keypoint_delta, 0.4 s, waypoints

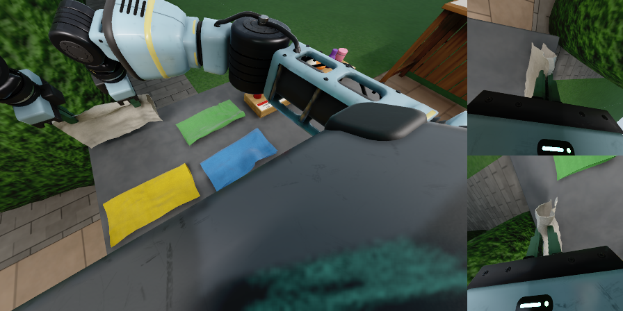R -302 332 378, -17 94 29, 45 33 -83, 11. L -459 331 306, -17 94 30, -45 -34 82, 2. Base. Head -31 61. Camera 1284, 0 87 49, 100 0 0

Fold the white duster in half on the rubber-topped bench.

R505512492496498505492497513 L505512493496498504492496512 B500500500
